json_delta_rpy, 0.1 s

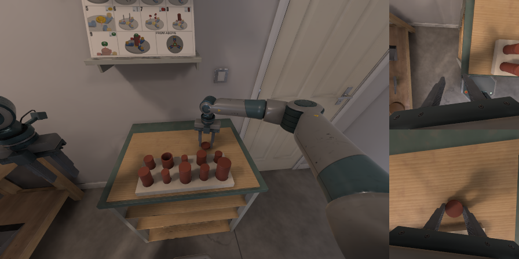R 661 -129 42, 0 0 -100, -26 -96 0, 54. L 435 421 182, 0 0 -100, 19 -98 0, 56. Base. Camera 141 -7 595, 77 -8 -64, -10 -99 0

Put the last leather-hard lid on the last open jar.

{"right": {"position": {"x": -7.7, "y": 14.3, "z": 15.8}, "grip": 0.41}}
